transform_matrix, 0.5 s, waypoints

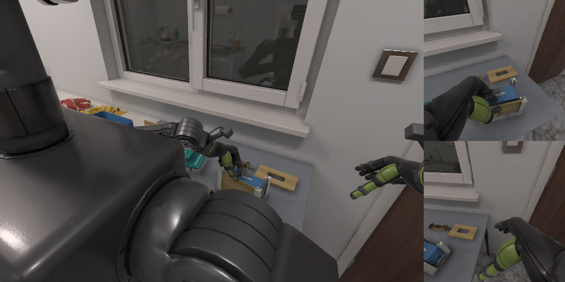R 437 -427 204, 13 56 -82, 98 -22 1, 96, tips 15 -12 123, 21 106 124, 4 106 125, -13 107 122, -28 104 102. L 421 -121 114, -8 -50 -86, -99 11 3, 3, tips 15 -34 124, 15 -61 125, 6 -44 74, -10 -41 66, -22 -39 59. Base. Camera -67 -248 541, 78 35 -52, 43 -90 3
right matrix: 0.178 0.975 0.133 0.437 0.798 -0.222 0.560 -0.427 0.576 0.007 -0.818 0.204; gripper: 0.096; thumb: 0.015 -0.012 0.123; index: 0.021 0.106 0.124; middle: 0.004 0.106 0.125; ring: -0.013 0.107 0.122; little: -0.028 0.104 0.102
left matrix: -0.078 -0.993 -0.083 0.421 -0.861 0.109 -0.497 -0.121 0.503 0.033 -0.864 0.114; gripper: 0.003; thumb: 0.015 -0.034 0.124; index: 0.015 -0.061 0.125; middle: 0.006 -0.044 0.074; ring: -0.010 -0.041 0.066; little: -0.022 -0.039 0.059
base: 0.000 0.000 0.000

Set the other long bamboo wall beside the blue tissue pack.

right matrix: 0.178 0.975 0.133 0.437 0.798 -0.222 0.560 -0.428 0.576 0.007 -0.817 0.204
left matrix: -0.064 -0.995 -0.073 0.448 -0.862 0.092 -0.498 -0.059 0.502 0.031 -0.864 0.169; gripper: 0.004; thumb: 0.015 -0.033 0.124; little: -0.021 -0.039 0.059
